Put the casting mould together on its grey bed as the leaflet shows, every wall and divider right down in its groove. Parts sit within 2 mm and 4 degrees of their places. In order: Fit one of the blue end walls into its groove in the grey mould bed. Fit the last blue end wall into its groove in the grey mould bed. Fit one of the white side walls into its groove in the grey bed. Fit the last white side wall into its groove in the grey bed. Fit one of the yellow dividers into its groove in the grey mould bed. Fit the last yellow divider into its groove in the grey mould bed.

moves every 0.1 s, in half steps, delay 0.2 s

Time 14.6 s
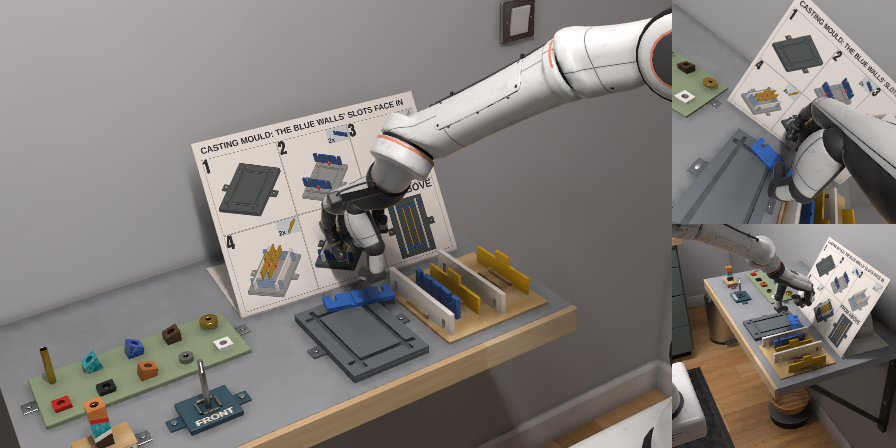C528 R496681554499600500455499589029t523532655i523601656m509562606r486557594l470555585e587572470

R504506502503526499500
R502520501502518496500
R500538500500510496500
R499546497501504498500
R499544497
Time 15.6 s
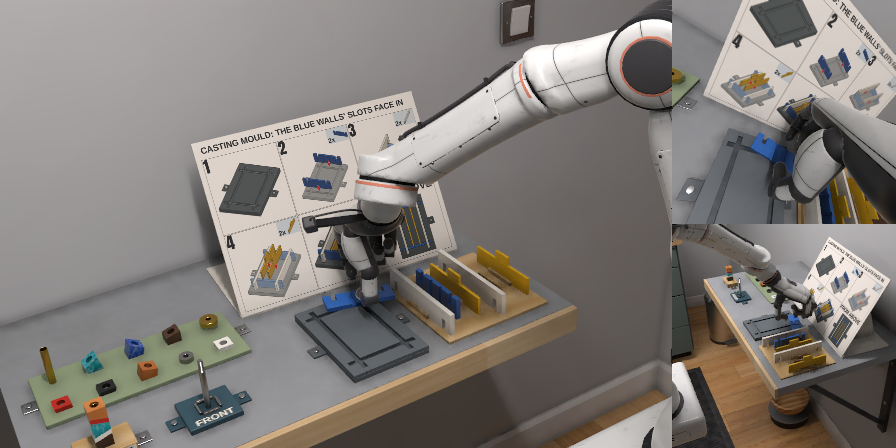C528 R497691555500600502475498597029t523532655i523601656m509562606r486557594l470555585e581574473

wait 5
R499504497
R497508497
R496514498
R496516498
R496514498
R496514498
R496514498
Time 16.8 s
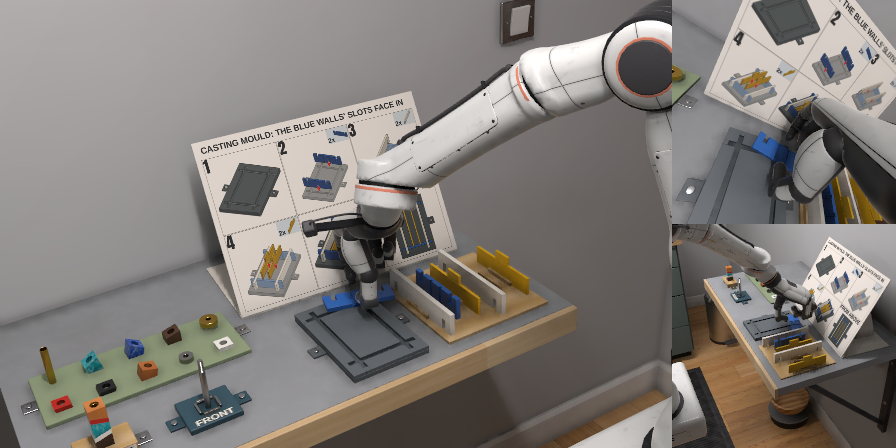C528 R497693555500600502475498597029t523532655i523601656m509562606r486557594l470555585e579575473

R496514498
R496512498
hold
R499506497
R499508497
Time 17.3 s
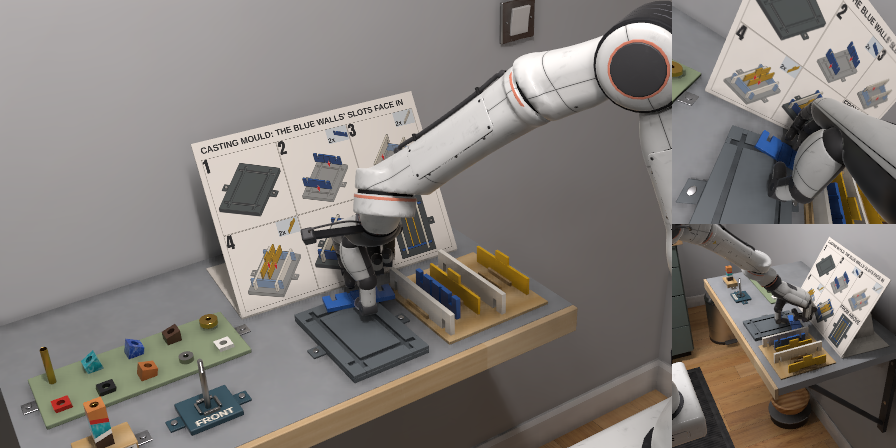C528 R497696555500600502475498597029t523532655i523601656m509562606r486557594l470555585e578575474

hold
R496506498
R496506498
R498506499
R499502497
